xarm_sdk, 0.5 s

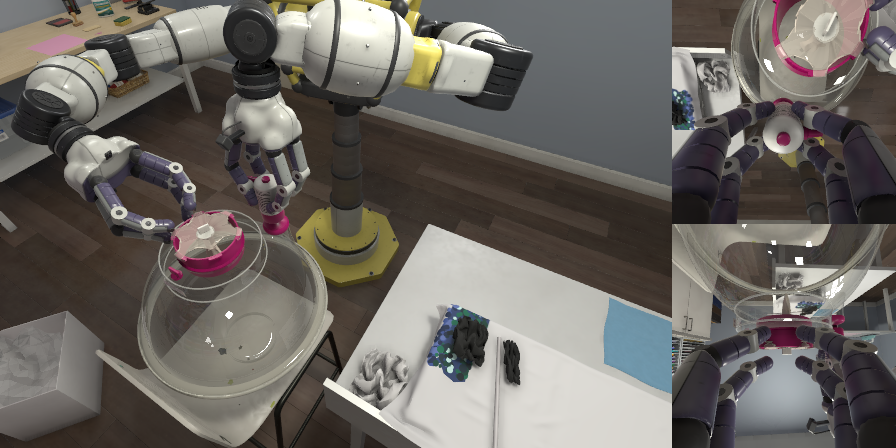R 904 -53 1096, 9 86 -50, -99 10 0, 40, tips 29 -33 234, 29 32 235, -29 32 234, -29 -33 235. L 768 104 1100, 10 -2 -99, -16 -99 0, 25, tips 31 24 234, 29 -27 234, -29 -19 233, -29 17 233. Camera 1269 477 1655, -62 -27 -74, -37 93 -2
right.set_servo_cartesian([904.5, -53.3, 1095.8, 179.7, 60.2, -96.0])
right.set_gripper_position(169)
right.move_thumb(29.4, -33.3, 234.5)
right.move_index(29.5, 32.4, 235.1)
right.move_middle(-29.5, 32.5, 234.4)
right.move_ring(-29.5, -32.5, 234.6)
left.set_servo_cartesian([767.8, 104.3, 1100.0, 179.9, -5.9, -9.2])
left.set_gripper_position(105)
left.move_thumb(30.6, 23.7, 233.9)
left.move_index(29.5, -26.8, 234.1)
left.move_middle(-29.5, -18.8, 233.2)
left.move_ring(-29.5, 16.8, 232.7)

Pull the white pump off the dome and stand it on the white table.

right.set_servo_cartesian([904.2, -52.6, 1091.6, 180.1, 60.0, -95.6])
right.set_gripper_position(178)
right.move_thumb(29.5, -33.0, 235.1)
right.move_index(29.5, 34.7, 236.2)
right.move_middle(-29.5, 33.3, 234.7)
right.move_ring(-29.5, -32.9, 234.7)
left.set_servo_cartesian([768.2, 103.9, 1138.3, 179.9, -6.1, -9.2])
left.set_gripper_position(42)
left.move_thumb(28.6, -1.4, 222.8)
left.move_index(30.5, 10.3, 217.0)
left.move_middle(-28.5, 11.3, 219.3)
left.move_ring(-28.5, -12.3, 219.6)
